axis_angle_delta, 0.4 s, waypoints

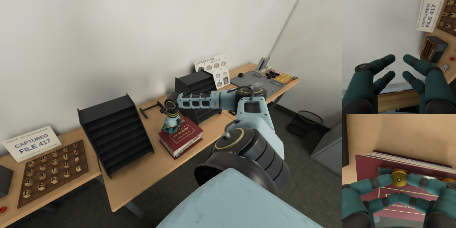R 401 -413 80, 0 0 -100, 1 -100 0, 19, tips 19 -17 108, 19 18 108, -19 5 107, -19 -5 107. L 550 301 333, 98 0 -17, -17 0 -98, 13, tips 19 15 131, 19 -15 131, -19 -15 131, -19 15 131. Base. Head -49 43. Camera 107 -63 646, 48 -55 -68, -75 -66 0

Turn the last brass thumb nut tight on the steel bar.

right position: 0.0 0.4 0.0; rotation: 0.00 0.01 -1.00 12.9; gripper: 0.4; thumb: 0.0 1.0 -0.6; index: 0.0 -1.4 -1.0; middle: 0.0 -1.1 -0.9; ring: 0.0 1.3 -1.1
left thumb: 0.0 -0.1 0.0; index: 0.0 0.0 0.0; middle: 0.0 0.0 0.0; ring: 0.0 0.0 0.0
base: 0.0 0.0 0.0
